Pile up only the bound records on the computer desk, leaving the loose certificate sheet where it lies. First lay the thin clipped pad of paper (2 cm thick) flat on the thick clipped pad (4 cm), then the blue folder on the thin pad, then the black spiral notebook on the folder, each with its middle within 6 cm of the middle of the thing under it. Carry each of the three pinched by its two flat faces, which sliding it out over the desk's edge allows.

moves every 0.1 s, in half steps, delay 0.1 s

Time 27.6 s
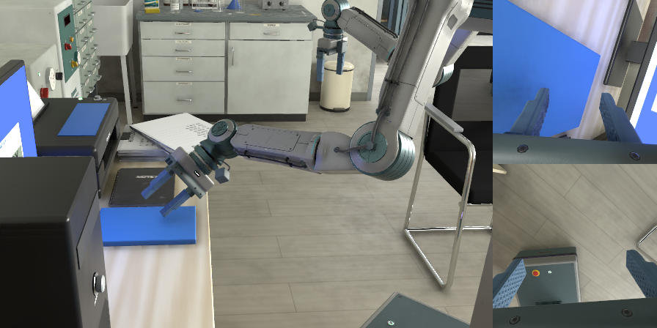C524 R567615692500600500564500577110e633592638 L448644513428560466446420474055e562593482

L559512506
L587506507500498500500
L599506507
L601506507
L593506506
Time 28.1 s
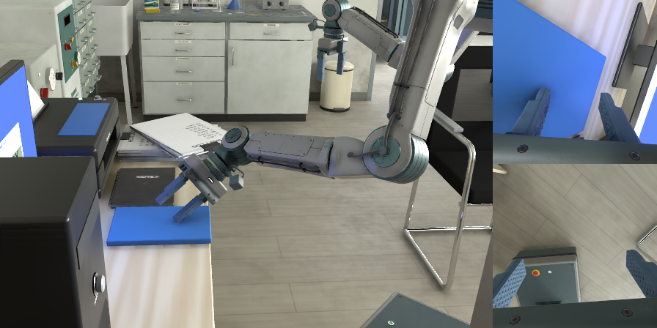C524 R568615692500600500564500577110e633592638 L461646514427559465447420474053e573595479

L567506503
L540506500
hold
hold
hold
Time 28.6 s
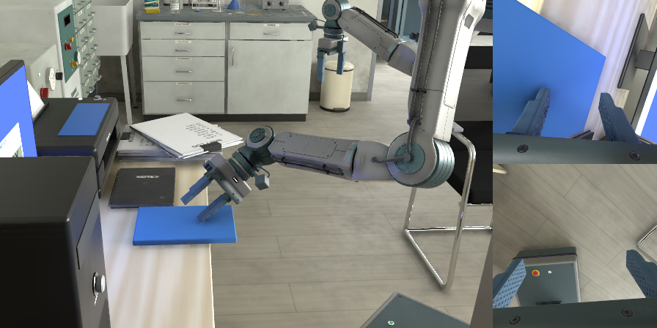C524 R567615692500600500564500577110e632592638 L470646515427559465447419474053e579596478

hold
L514486498500502500500
L526468501499504506500
L551464507496510517500
L576470512493516529500
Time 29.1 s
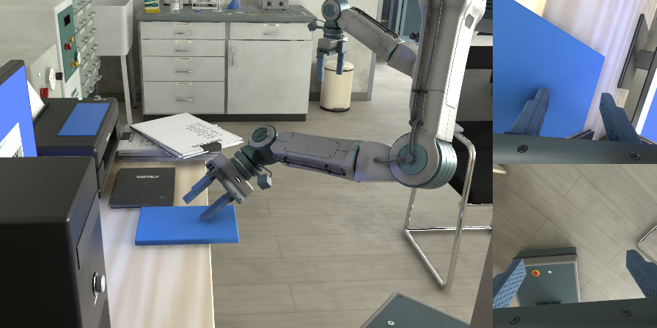C524 R567615692500600500564500577110e632592638 L472644515426558466448418475055e583596476

L598484514490520537500
L606490515488522541500
L604496515487522544500
L594506516487522544500
L574526514488524541500
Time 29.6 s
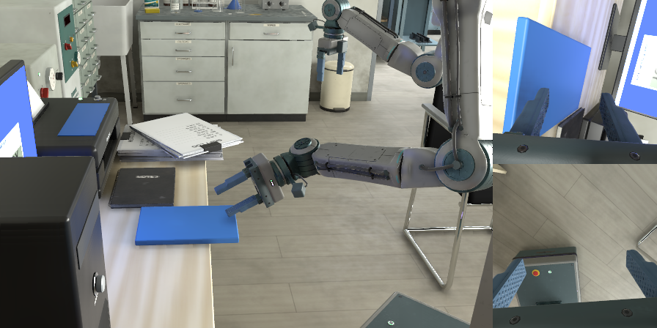C524 R568615692500600500564500577110e632592638 L491642518410535473467406487055e608595476

L553546510488524541500
L535562508488524541500
L517568508488524540500
L476554505491520529500
L436534499496514519500
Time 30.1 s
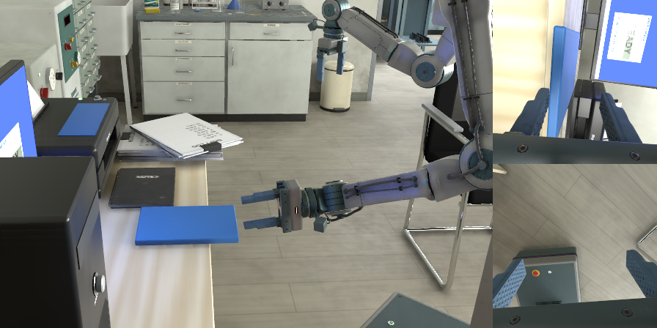C524 R567615692500600500564500577110e632592638 L499652519401506486494400499055e611597482

L411514494
L406504490
L433500493
hold
hold
